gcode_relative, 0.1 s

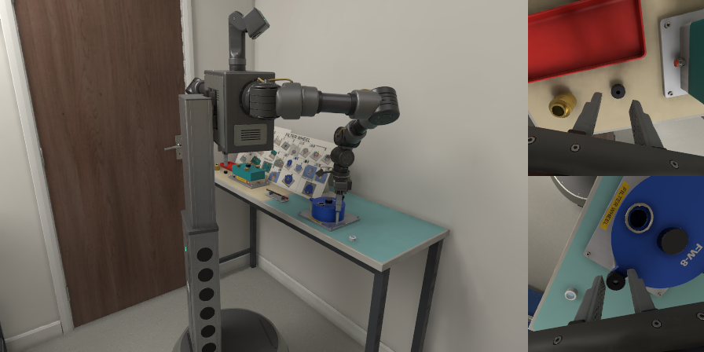R 428 -160 92, 0 0 -100, 47 88 0, 32. L 166 701 67, 0 1 -100, -15 -99 -1, 39. Base. Camera -313 -1297 639, 33 89 -30, 94 -34 1

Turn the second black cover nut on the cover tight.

T1 G91 G1 X-0.2 Y-0.6 Z0.1 A-0.1 B0.0 C-11.0 S13.0
